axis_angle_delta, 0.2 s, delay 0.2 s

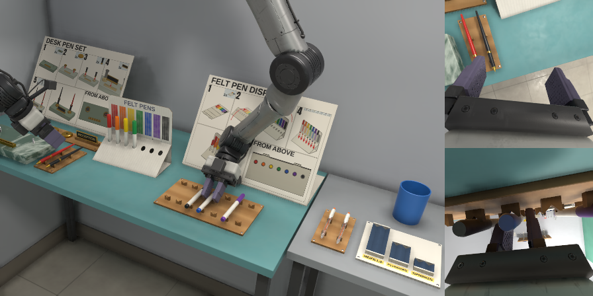R 1 -270 31, -74 21 -64, -27 -96 0, 23. L -6 189 149, 46 -38 -80, -64 -77 0, 94. Base. Camera -965 -429 689, 88 13 -46, 18 -98 7

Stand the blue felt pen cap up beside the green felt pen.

right position: 0.0 0.0 0.0; gripper: 0.0
